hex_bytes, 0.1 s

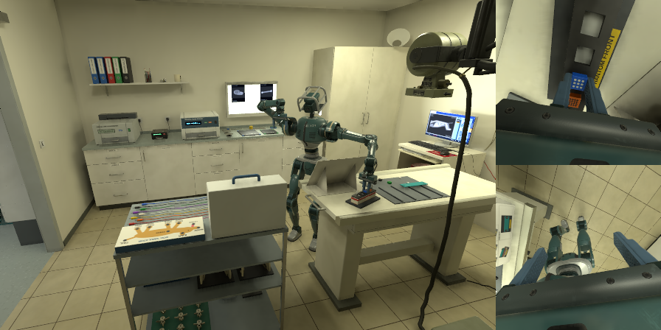R 267 447 2192, 0 100 0, -77 0 63, 110. L 822 796 1660, 0 100 0, -56 0 83, 23. Base. Camera 876, 0 34 94, 100 1 0

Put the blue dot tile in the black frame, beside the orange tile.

8008008008008008000007FF80080080680D800B37800800800
